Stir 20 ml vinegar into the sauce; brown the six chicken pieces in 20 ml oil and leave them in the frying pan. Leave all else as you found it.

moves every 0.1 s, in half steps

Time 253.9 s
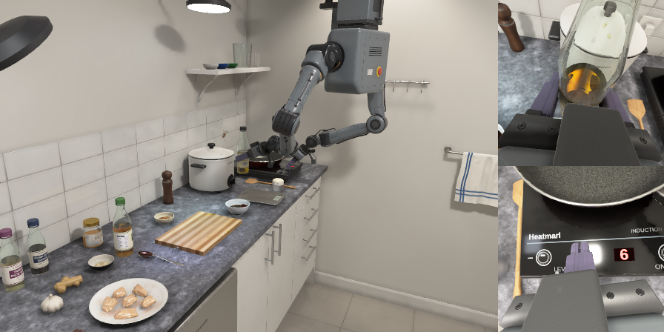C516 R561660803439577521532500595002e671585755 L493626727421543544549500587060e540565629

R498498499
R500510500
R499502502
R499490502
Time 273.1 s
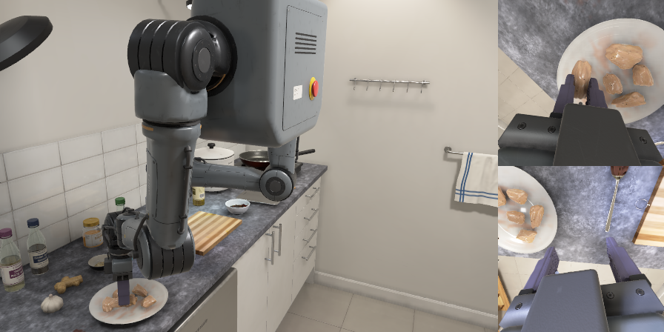C516 R434641534497600501508499600068e524587515 L419662481499600490472509596022e466587411

R467554420498436499471 L463420460503528515500
R466554419501436498500 L455420454504532518500
R466554419501436498500 L454420451504536518500
R466554421500436500500 L451418452504536518500
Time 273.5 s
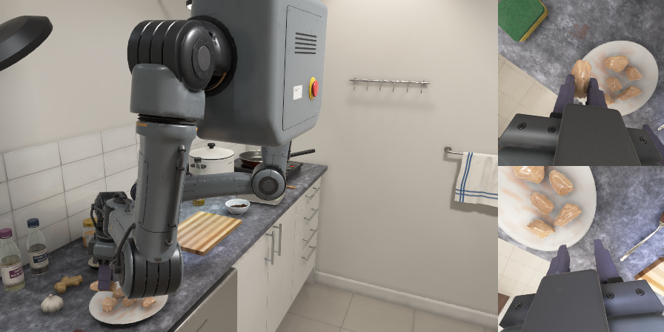C516 R427651519499600500465499594040e517587516 L412646473486599494491505599022e463586395

R467552420500436500500 L454418451504536518500
R470552423500440500500 L456418452505536516500
R473554434498446499500 L457420455507536513500
R482554455498464499500 L457418458507536513500
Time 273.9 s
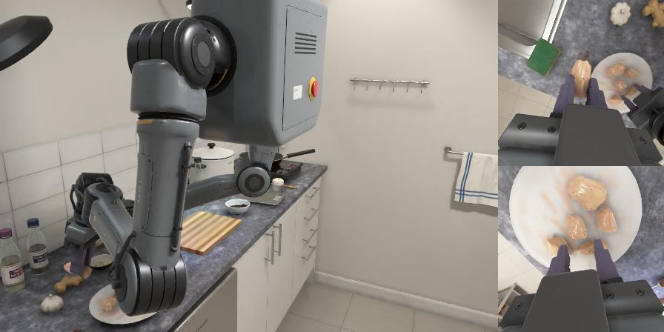C516 R420665500500600500423500564039e504584517 L400625461472596505522501598022e468585385

R489550478500482500500 L459422459505536512500e574508540
R498546492 L463434463503530511500e570508563
R500536500500498500500 L473450471504522509500e551506563
R500520500 L485472482502512505500e525502537
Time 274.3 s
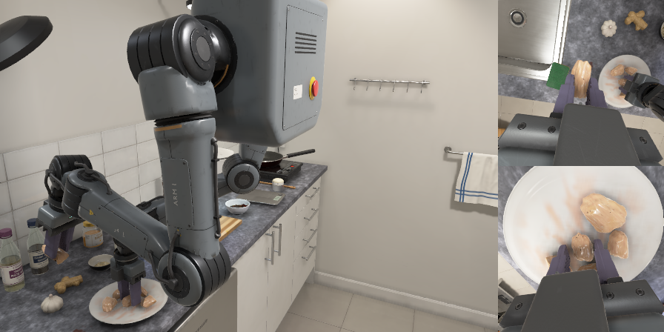C516 R419675497500600500418500557039e497582516 L393611453467593516544500590022e483587397

R500506500 Le507500508
L498500499
L500500500500500500500
L500500500
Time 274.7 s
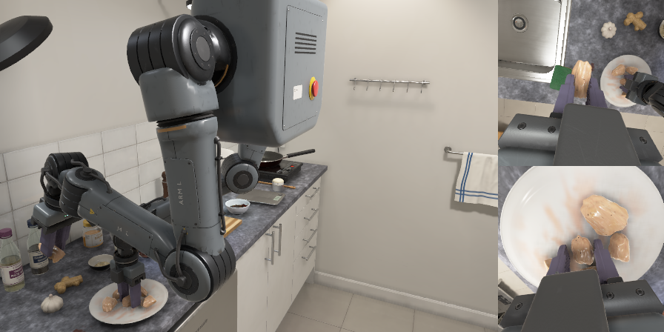C516 R418676497500600500418500557039e497582516 L392610452466593517545500589022e484587399

hold
R500500500500500500497
R500500500500500500496
hold
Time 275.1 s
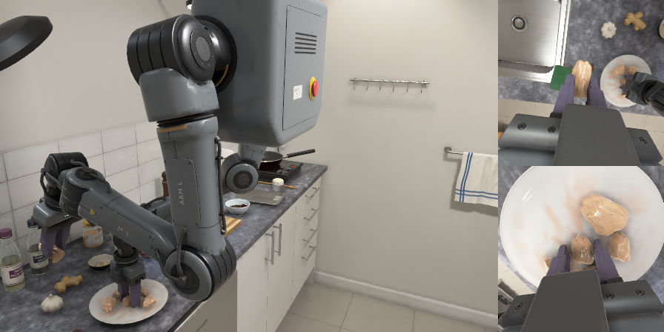C516 R419676497500600500418500557039e497582516 L392610452466593517545500589022e484587399

hold
R500500500500500500497
hold
R500500500500500500497
